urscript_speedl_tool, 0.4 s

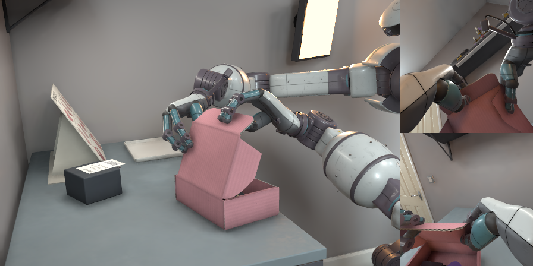R -43 271 1064, 12 72 -69, -90 -21 -38, 1, tips 21 41 153, 33 60 152, 6 65 151. L 58 212 1009, -85 27 -44, 25 96 11, 0, tips 23 -59 149, 30 -76 155, 6 -76 154. Base. Camera 1283, -1 22 97, 100 5 0

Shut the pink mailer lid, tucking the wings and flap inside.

speedl(in_tool([0.000, 0.000, 0.000, 0.00, 0.00, 0.00]), a=5) # right
rq_move(255) # right
set_thumb([0.000, 0.000, 0.000]) # right
set_index([0.000, 0.000, 0.000]) # right
set_middle([0.000, 0.000, 0.000]) # right
speedl(in_tool([0.000, 0.000, 0.000, 0.00, 0.00, 0.00]), a=5) # left
rq_move(255) # left
set_thumb([-0.006, 0.047, 0.022]) # left
set_index([0.003, -0.051, 0.018]) # left
set_middle([-0.001, -0.025, 0.010]) # left
set_base([0.000, 0.000, 0.000])
